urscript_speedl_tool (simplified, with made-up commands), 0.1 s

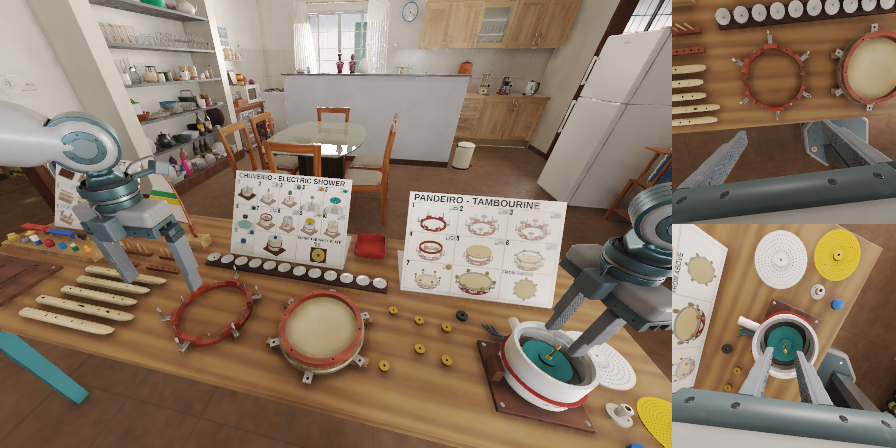R 418 414 254, 0 100 0, 6 0 -100, 38. L -338 346 332, 0 100 0, 99 0 -15, 128. Base. Camera 582, 0 55 83, 100 0 0

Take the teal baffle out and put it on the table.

right: speedl(in_tool([0.003, -0.003, -0.004, 0.00, 0.00, 0.00]), a=5)
right: rq_move(179)
left: speedl(in_tool([0.004, 0.001, 0.001, 0.00, 0.00, 0.00]), a=5)
left: rq_move(0)
set_base([0.000, 0.000, 0.00])
